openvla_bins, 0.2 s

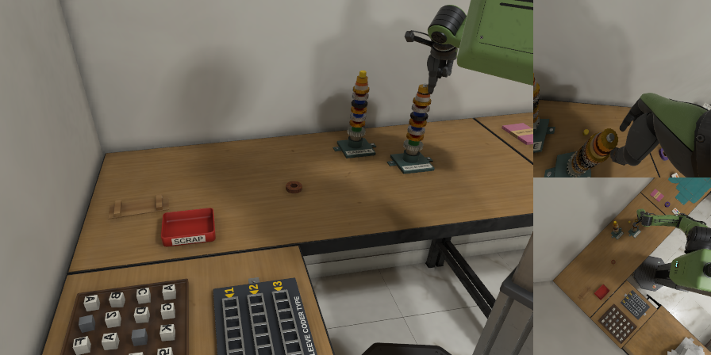R 469 -261 1174, 4 82 58, 47 -53 71, 20, tips 14 20 124, 15 67 125, 7 44 74, -10 40 66. Base. Camera 704, -2 -83 -56

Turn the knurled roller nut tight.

119 124 135 127 123 127 60 128 128 128 128 129 128 128 128 128 128 128 128 128 128 128
